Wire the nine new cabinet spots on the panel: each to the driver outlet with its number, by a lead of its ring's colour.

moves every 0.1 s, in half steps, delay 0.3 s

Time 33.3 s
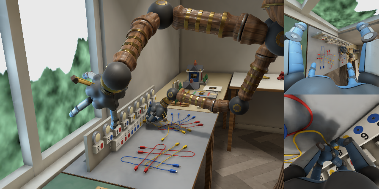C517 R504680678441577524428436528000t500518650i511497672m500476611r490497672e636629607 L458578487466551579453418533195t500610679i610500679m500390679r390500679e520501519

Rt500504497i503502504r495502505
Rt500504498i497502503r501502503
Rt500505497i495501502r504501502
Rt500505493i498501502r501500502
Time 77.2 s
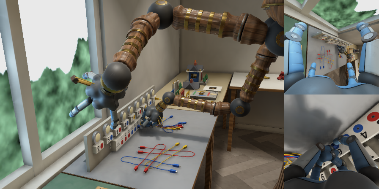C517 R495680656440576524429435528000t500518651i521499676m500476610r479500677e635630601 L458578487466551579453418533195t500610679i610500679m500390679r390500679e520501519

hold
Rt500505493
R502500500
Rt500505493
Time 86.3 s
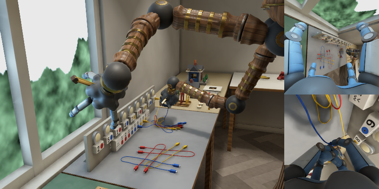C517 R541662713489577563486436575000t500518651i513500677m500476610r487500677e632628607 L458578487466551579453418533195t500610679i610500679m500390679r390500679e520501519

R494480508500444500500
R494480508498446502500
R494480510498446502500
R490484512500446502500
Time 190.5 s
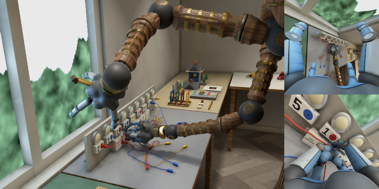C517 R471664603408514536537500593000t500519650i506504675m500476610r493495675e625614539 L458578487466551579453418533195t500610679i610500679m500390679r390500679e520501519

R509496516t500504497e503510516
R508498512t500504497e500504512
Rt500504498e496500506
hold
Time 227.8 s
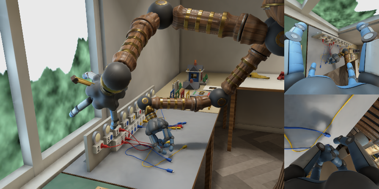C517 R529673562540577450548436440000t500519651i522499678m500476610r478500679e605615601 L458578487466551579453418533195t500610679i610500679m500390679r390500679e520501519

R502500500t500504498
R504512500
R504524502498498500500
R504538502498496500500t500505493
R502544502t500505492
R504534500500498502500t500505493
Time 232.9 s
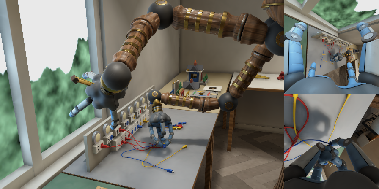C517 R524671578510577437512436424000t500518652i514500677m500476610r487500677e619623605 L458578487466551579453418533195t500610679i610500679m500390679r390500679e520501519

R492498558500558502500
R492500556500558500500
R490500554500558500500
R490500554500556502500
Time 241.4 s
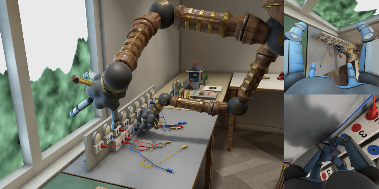C517 R489679645441577523428437529000t500518652i510488672m500476610r489488672e631628601 L459578487466551579453418533195t500610679i610500679m500390679r390500679e520501519

R473498517
hold
R476498511
R486500508
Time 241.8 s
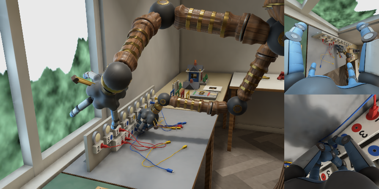C517 R488679645441578523428437529000t500518653i510486670m500476610r490486671e630628602 L459578487466551579453418533195t500610679i610500679m500390679r390500679e520502519

R498502504
R506504500
R510502498
R506500498
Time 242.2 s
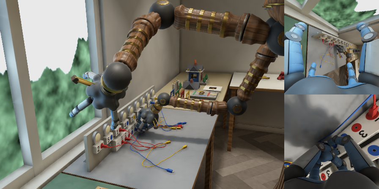C517 R488679645441578523428437529000t500518653i510486671m500476610r490486671e630628601 L458578487466551579453418533195t500610679i610500679m500390679r390500679e520502519

Rt500504496
R498494502t500504497i483504489
Rt500504496r518503489
Rt500505493i505500500r496501500
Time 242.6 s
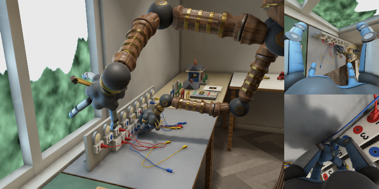C517 R491680644441577523428436529000t500518653i510496672m500476610r490496672e634629600 L458579487466551579453418533195t500610679i610500679m500390679r390500679e520501519

Ri509500500r491500500
Rt500505493i509500500
Ri509501500r491501500
Ri510502503r489502503
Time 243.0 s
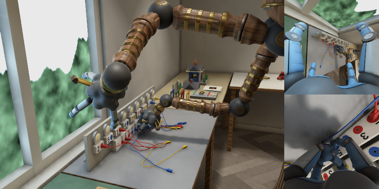C517 R491680644440577523429436529000t500518653i511496673m500477610r489496673e634629600 L458578487466551579453418533195t500610679i610500679m500390679r390500679e520501519

Rt500504496i505502504r491503505
Rt500504497r493504506
Ri499501502r497504504
Rt500504497r498503503
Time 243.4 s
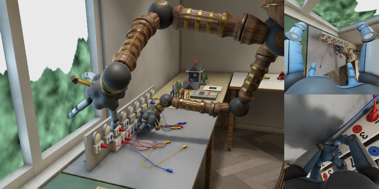C517 R490680644440577523429436528000t500519650i520496672m500476610r481496672e634629600 L458578487466551579453418533195t500610679i610500679m500390679r390500679e520501519

Rt500504497i499500500r498502504
Rt500504498
Rt500504496r496500502
Rt500505493r495499500
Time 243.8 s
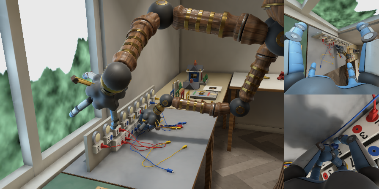C517 R491680644440577524429436529000t500518653i524498677m500476610r477499677e634629600 L458578487466551579453418533195t500610679i610500679m500390679r390500679e520501519

R502498502r493498499
R514482498t500505493r491498499
R528462491500496500500r492499499
R549454472500488500500i499501501r500501501
R560454454500478500500t500504496r506502501
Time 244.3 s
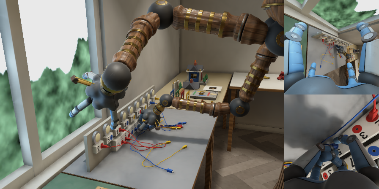C517 R490680644440576524429436529000t500518651i524498676m500476610r477498677e634629600 L458578487466551579453418533195t500610679i610500679m500390679r390500679e520501519

R550472442500460500500t500504497i499501502r509503501
R530492437498446500500r506502501
R520502435498442500500t500504497i499501501
R518502435500440500500t500504497
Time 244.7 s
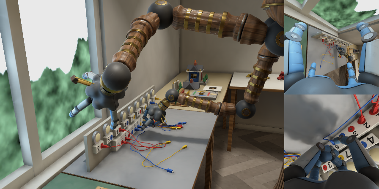C517 R500671638438576518427435522000t500519650i523499677m500476610r472498677e643632597 L458578487466551579453418533195t500610679i610500679m500390679r390500679e520501519

R518502433500440500500t500504498
R520500433498440500500t500504496
R520500433498440500500t500505493
R518502433498440500500
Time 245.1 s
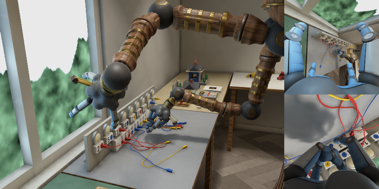C517 R505670625436576495424436494000t500518652i522500679m500476610r477500678e648633597 L458578487466551579453418533195t500610679i610500679m500390679r390500679e520501519

R516502433498440500500
R514500430498438498500t500504495
R514500430498438498500
R514500430500440500500t500504496
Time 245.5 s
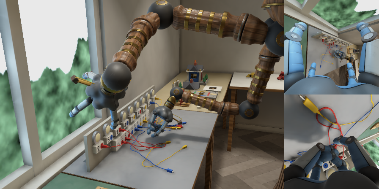C517 R510670607446576465437435457000t500518651i522500679m500476610r478500678e646632598 L458578487466551579453418533195t500610679i610500679m500390679r390500679e520501519

R514500428500440500500
R514498428498440500500t500504497
R514500428498440498500t500504497
R514500428500440498500t500504497
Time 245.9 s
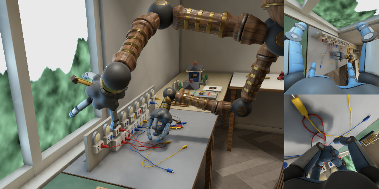C517 R513670593464577446458436436000t500519650i522500679m500476610r478500678e636630601 L458578487466551579453418533195t500610679i610500679m500390679r390500679e520501519

R514498426500440500500t500504497
R514500426500442500500
R514500428500442500500t500505493
R514498426500442500500
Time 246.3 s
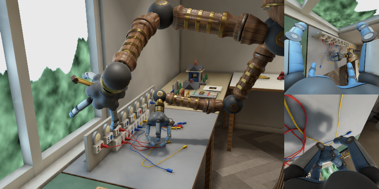C517 R517671574496577436495436424000t500518653i522500679m500476610r478500678e624625604 L458578487466551579453418533195t500610679i610500679m500390679r390500679e520501519

R515498424500442500500
R517498425500442500500
R517498425500444500500
R514498426500446500500
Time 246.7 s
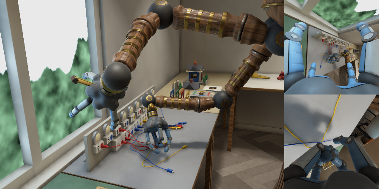C517 R521671558525577441529436429000t500518651i522500679m500476610r478500678e609618602 L458578487466551579453418533195t500610679i610500679m500390679r390500679e520501519

R512498442500456502500t500504496
R511498462500470502500t500504497
R509502482500486500500t500504497
R502502496t500504497
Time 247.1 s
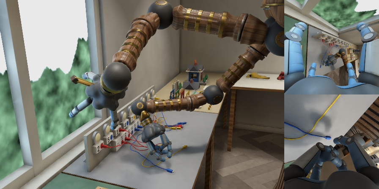C517 R525672543546576455554435446000t500519650i522500679m500476610r478500678e593607594 L458578487466551579453418533195t500610679i610500679m500390679r390500679e520501519

R502502502t500504498
R502500502t500504496
Rt500505493
hold
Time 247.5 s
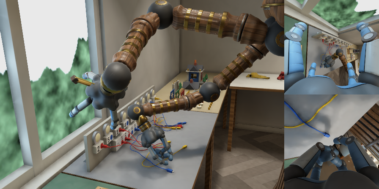C517 R527672536554576465563435457000t500518652i522500679m500476610r478500678e589602589 L458578487466551579453418533195t500610679i610500679m500390679r390500679e520501519

R504498500
hold
R504500502
R504510502
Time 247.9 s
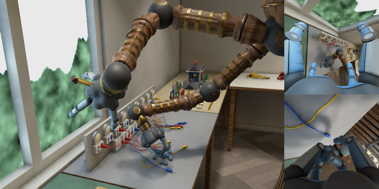C517 R526672536554576464563436457000t500518651i522500679m500476610r478500678e589603589 L458578487466551579453418533195t500610679i610500679m500390679r390500679e520501519

R504524500t500504496
R502538500500502502500t500504497
R502544500t500504497
R504534500t500504497
R504518500t500504497
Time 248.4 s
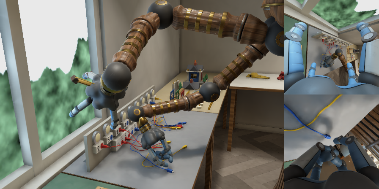C517 R527675536554576464563435457000t500518651i522500679m500476610r478500678e588602589 L458578487466551579453418533195t500610679i610500679m500390679r390500679e520501519

R502506502
Rt500505493
R504498500
hold
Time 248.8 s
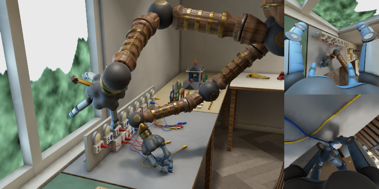C517 R527683536553577464563436457000t500518653i522500679m500476610r478500678e587601587 L458578487466551579453418533195t500610679i610500679m500390679r390500679e520501519

hold
Ri501499501
Rt500504496i501500500r512500496
Rt500504497i487500496r512500497
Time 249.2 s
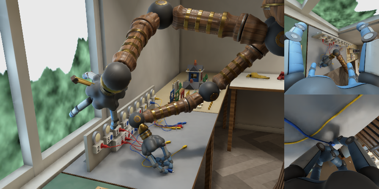C517 R527684536553577464563436456000t500519650i522500679m500476610r478500678e587601587 L458578487466551579453418533195t500610679i610500679m500390679r390500679e520501519

Rr512500496
Rt500504497r513500495
Rt500504497r514500493
Rt500504498
Rt500504497i492500496r512500494
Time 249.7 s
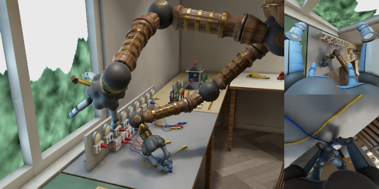C517 R527684536553577464563436456000t500518651i517500677m500476610r487500676e587601587 L458578487466551579453418533195t500610679i610500679m500390679r390500679e520501519

Rt500505493i490500495r510500494
hold
hold
R504490502
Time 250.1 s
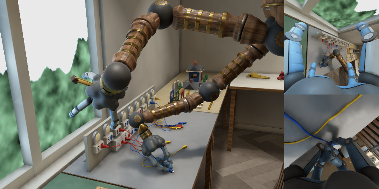C517 R527684536553577464563436456000t500517654i517500679m500476610r490500676e587601587 L458578487466551579453418533195t500610679i610500679m500390679r390500679e520501519

R504480502
R502466502
R502458500
R504464500
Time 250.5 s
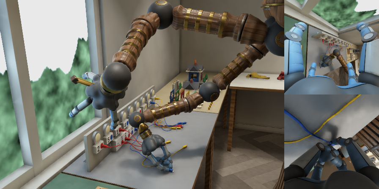C517 R527683536553577464563436456000t500519650i517500679m500476610r490500676e588601588 L458578487466551579453418533195t500610679i610500679m500390679r390500679e520501519

R504476500
R504486502
hold
hold
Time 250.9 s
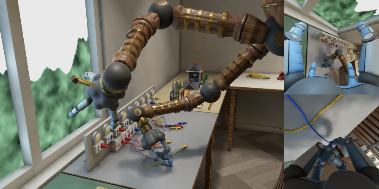C517 R526676536552577464564436456000t500518651i517500679m500476610r490500676e590603589 L458578487466551579453418533195t500610679i610500679m500390679r390500679e520501519

R502498500
R502498500498500500500t500505494i488500496r513500492
Ri481499489r518500488
Rt500505495
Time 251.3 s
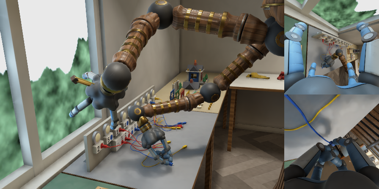C517 R527674536553577464563436456000t500518651i517500679m500476610r490500676e590603590 L458578487466551579453418533195t500610679i610500679m500390679r390500679e520501519

Ri480500487r516499489
Rr515499490
Rt500504496i480502487
Rt500504497
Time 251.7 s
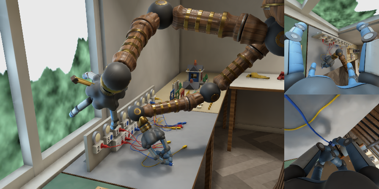C517 R526674536553576463563436457000t500519650i517499680m500476610r491501675e589603590 L458578487466551579453418533195t500610679i610500679m500390679r390500679e520501519

hold
hold
hold
R500484506500508500500
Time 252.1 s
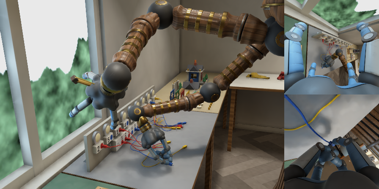C517 R526674536553576463563436457000t500518652i518499679m500476610r491501675e589603590 L458578487466551579453418533195t500610679i610500679m500390679r390500679e520501519

R494472510500520500500
R483474519500536500500
R477482527500550500500
R473484531500556500500
R475486529500558500500
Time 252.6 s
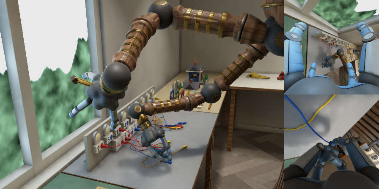C517 R525671537550577459560436452000t500518652i518499679m500476610r491501675e592605591 L458579487466551579453418533195t500610679i610500679m500390679r390500679e520501519

R475486527500558500500
R475486525498558500500
R473484525498558502500
R473486525500558502500
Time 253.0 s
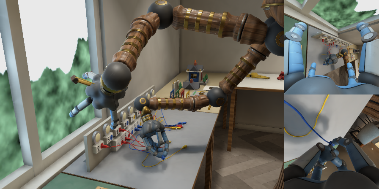C517 R519668542532577445539436434000t500518651i518499679m500476610r491501675e602613597 L458578487466551579453418533195t500610679i610500679m500390679r390500679e520501519

R473484525500558500500
R475484525500558500500
R475486523500558502500
R473486521500558502500
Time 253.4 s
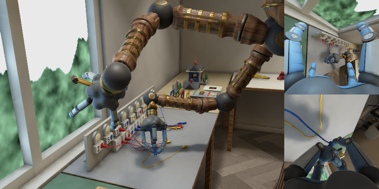C517 R511665548501577436502436423000t500518652i518499679m500476610r491501675e614621597 L458578487466551579453418533195t500610679i610500679m500390679r390500679e520501519

R473486521500558500500
R473486521500558500500
R473486519500558502500
R471484519500558502500
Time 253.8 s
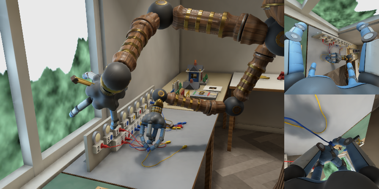C517 R503662553473577442468436430000t500518652i518499679m500476610r491501675e625626595 L458578487466551579453418533195t500610679i610500679m500390679r390500679e520501519

R471486517500558502500
R471486517500558502500
R471486517500558502500
R469486517502560500500
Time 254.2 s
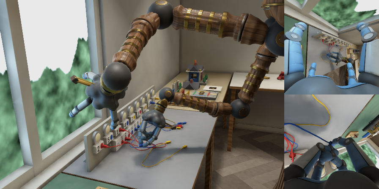C517 R496659558451577459441436451000t500518652i518499679m500476610r491501675e632629592 L458578487466551579453418533195t500610679i610500679m500390679r390500679e520501519

R467484515502560500500
R467484515502558500500
R467486515502558500500
R465488517502558500500
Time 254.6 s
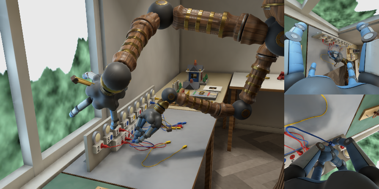C517 R488656564438577485426436482000t500518652i517499679m500476610r491501675e632629589 L458578487466551579453418533195t500610679i610500679m500390679r390500679e520501519

R457506521502548500500
R449522522500534500500
R457524519500518500500
R470516513502506500500
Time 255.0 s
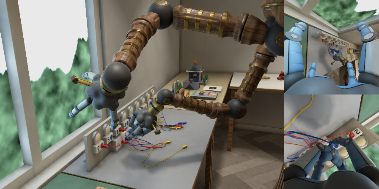C517 R481653568436577510424436512000t500518652i518499679m500476610r491501675e622625584 L458578487466551579453418533195t500610679i610500679m500390679r390500679e520501519

R486508508
R494500504
hold
R500498502
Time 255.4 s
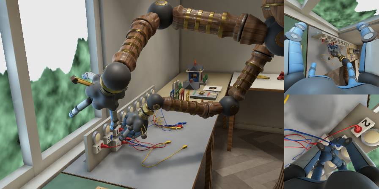C517 R470658573440576524429436528000t500518652i518499679m500476610r491501675e612620582 L458579487466551579453418533195t500610679i610500679m500390679r390500679e520501519

hold
hold
hold
R496498508498490498500
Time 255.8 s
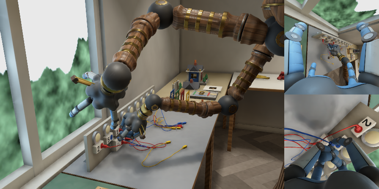C517 R469658573440576524429435528000t500518652i518499679m500476610r491501675e611619582 L458578487466551579453418533195t500610679i610500679m500390679r390500679e520501519

R487496516498484498500
R481496517498488500500
R480498513
R480496509
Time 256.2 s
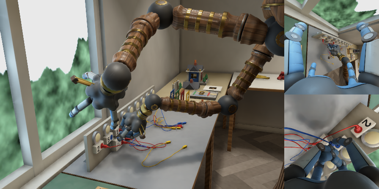C517 R468658573440577522428436526000t500518652i518499679m500476610r491501675e611619583 L458578487466551579453418533195t500610679i610500679m500390679r390500679e520501519

R484496507
R488498508500500500500
R490498508
R490498508
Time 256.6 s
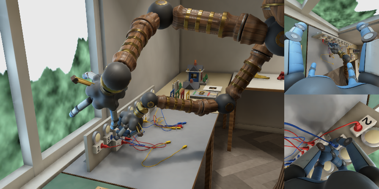C517 R464658576439577518426437522000t500518651i518499679m500476610r491501675e608617584 L458578487466551579453418533195t500610679i610500679m500390679r390500679e520501519

R490500508
hold
hold
hold
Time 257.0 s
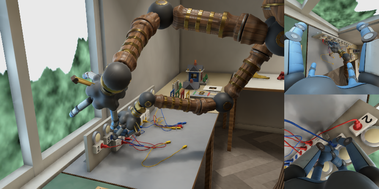C517 R460658577439577518426437522000t500518652i518497679m500476610r492498674e605616584 L458578487466551579453418533195t500610679i610500679m500390679r390500679e520501519

Rt500505494i503500500r493500501
Ri506500500r491500501
Ri507501500
Ri506501500r491501500
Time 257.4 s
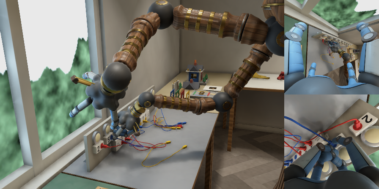C517 R460658577439578518426437522000t500518651i518496679m500476610r492497674e605615584 L458578487466551579453418533195t500610679i610500679m500390679r390500679e520501519

Rt500504496i501501500r490501502
Ri498502500r494502503
Rt500504497r497502504
Rt500504497i498502500
